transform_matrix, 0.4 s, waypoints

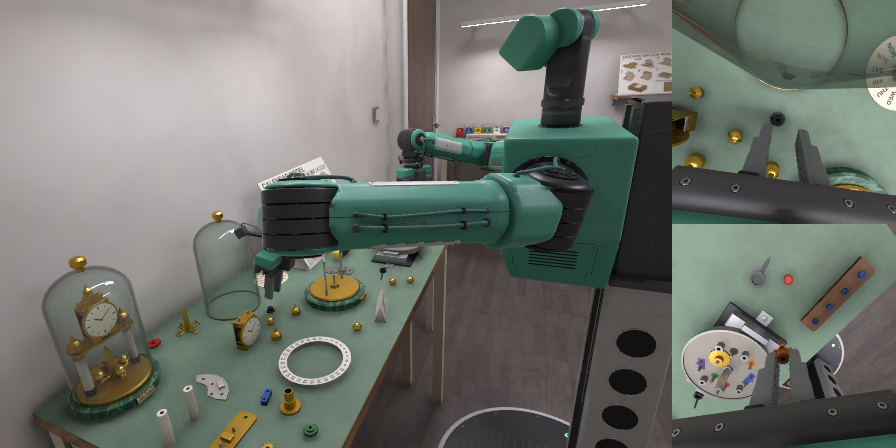R 430 -311 983, -9 7 -99, -65 -76 0, 12. L 650 234 907, 22 1 -97, 6 -100 0, 26. Base. Camera 110 935 1383, 42 -84 -34, -90 -42 -7
right matrix: 0.756 -0.648 -0.089 0.430 -0.644 -0.761 0.072 -0.311 -0.114 0.003 -0.993 0.983; gripper: 0.012
left matrix: 0.973 0.062 0.223 0.650 0.061 -0.998 0.010 0.234 0.223 0.004 -0.975 0.907; gripper: 0.026
base: 0.000 0.000 0.000

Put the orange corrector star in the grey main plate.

right matrix: 0.515 -0.855 -0.062 0.428 -0.848 -0.519 0.106 -0.226 -0.123 -0.001 -0.992 0.976; gripper: 0.000
left matrix: 0.973 0.016 0.231 0.656 0.015 -1.000 0.003 0.243 0.231 0.001 -0.973 0.889
